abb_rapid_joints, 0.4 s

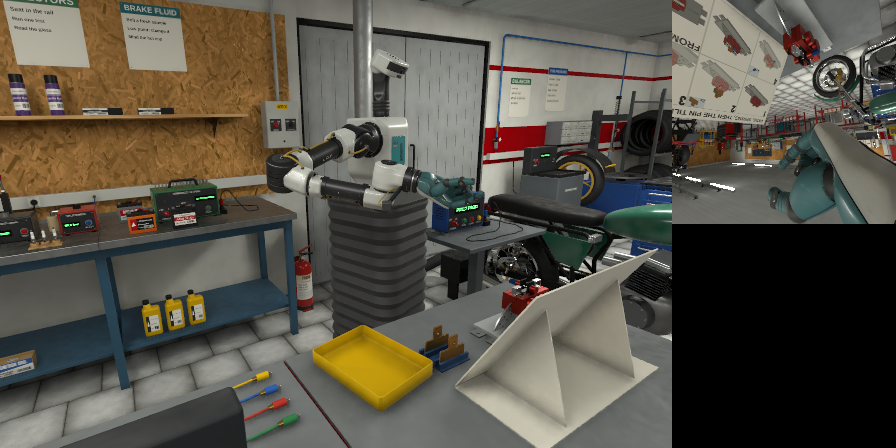R joints -18 78 120 -14 -8 -56, 517 -340 384, 95 -3 32, 27 62 -73, 13, tips 15 27 124, 15 66 126, 6 44 75, -10 40 66, -22 39 59. Torso joints 452. Base. Camera 892 -1189 533, -68 69 -25, 72 69 -3
MoveAbsJ [-18.1,78.1,119.6,-14.0,-8.2,-56.4], vmax, fine, tool0;
g_MoveTo 13.3;
Set_thumb [14.8,26.7,124.0];
Set_index [15.1,66.3,125.6];
Set_middle [6.3,43.7,74.5];
Set_ring [-10.0,39.8,66.1];
Set_little [-21.6,39.1,59.4];
Set_torso [452.4];
Set_base [0.0,0.0,0.0];

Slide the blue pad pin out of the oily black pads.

MoveAbsJ [-14.5,60.8,129.3,12.4,-24.3,-74.4], vmax, fine, tool0;
g_MoveTo 13.7;
Set_thumb [14.6,26.4,124.9];
Set_index [14.9,66.8,125.6];
Set_middle [6.3,43.5,74.6];
Set_ring [-10.2,39.9,66.5];
Set_little [-21.4,39.0,59.8];
Set_base [0.0,0.1,0.0];
